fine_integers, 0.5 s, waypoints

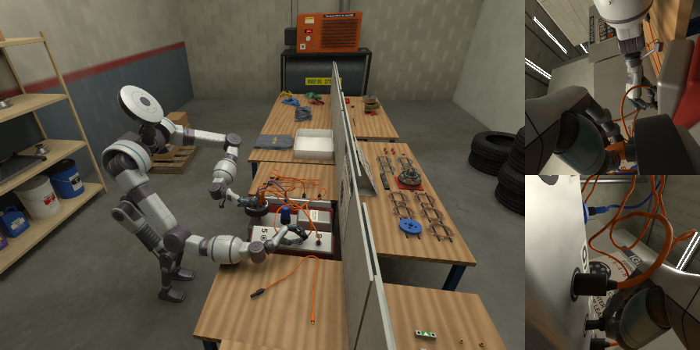R 997 -247 84, 90 21 -39, 14 71 70, 4, tips 22 53 151, 33 71 155, 7 84 158. L 720 -68 175, 94 29 -16, -33 89 -31, 7, tips 18 -43 153, 35 -69 155, 8 -73 156. Base. Camera 1018 -1352 1148, -16 84 -52, 99 16 -4
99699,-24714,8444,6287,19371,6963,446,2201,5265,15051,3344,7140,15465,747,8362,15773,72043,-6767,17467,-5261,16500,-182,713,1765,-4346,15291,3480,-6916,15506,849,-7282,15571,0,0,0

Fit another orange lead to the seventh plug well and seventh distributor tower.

99873,-24919,8485,6265,19537,6798,1279,2118,3899,15280,3374,7765,15453,882,7927,15428,72250,-6618,17048,-5251,16523,-133,0,2306,-6377,14638,3197,-5778,15086,785,-5988,14915,-7,7,3
